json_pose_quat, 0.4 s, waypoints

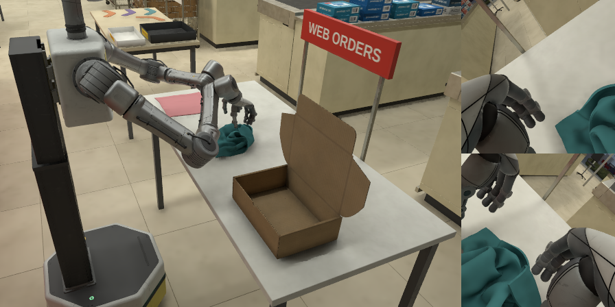R 672 -55 905, 0 0 -100, 96 29 0, 49, tips 13 18 134, 25 83 135, 6 83 136, -11 84 131. L 703 107 890, -4 0 -100, -99 -13 4, 49, tips 13 -18 134, 25 -83 136, 6 -83 135, -11 -85 131. Base. Camera -35 -1443 1696, 37 77 -52, 91 -41 3
{"right": {"position": [0.672, -0.055, 0.905], "rotation": [0.000, 0.595, 0.804, -0.001], "gripper": 0.049, "thumb": [0.013, 0.018, 0.134], "index": [0.025, 0.083, 0.135], "middle": [0.006, 0.083, 0.136], "ring": [-0.011, 0.084, 0.131]}, "left": {"position": [0.703, 0.107, 0.890], "rotation": [0.011, 0.752, -0.659, -0.016], "gripper": 0.049, "thumb": [0.013, -0.018, 0.134], "index": [0.025, -0.083, 0.136], "middle": [0.006, -0.083, 0.135], "ring": [-0.011, -0.085, 0.131]}, "base": [0.000, 0.000, 0.000]}

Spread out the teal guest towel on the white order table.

{"right": {"position": [0.671, -0.055, 0.905], "rotation": [0.004, 0.594, 0.804, 0.001], "thumb": [0.013, 0.019, 0.134], "index": [0.025, 0.084, 0.135], "middle": [0.006, 0.084, 0.135]}, "left": {"position": [0.721, 0.081, 0.872], "rotation": [0.010, 0.753, -0.658, -0.012], "index": [0.025, -0.084, 0.136]}}
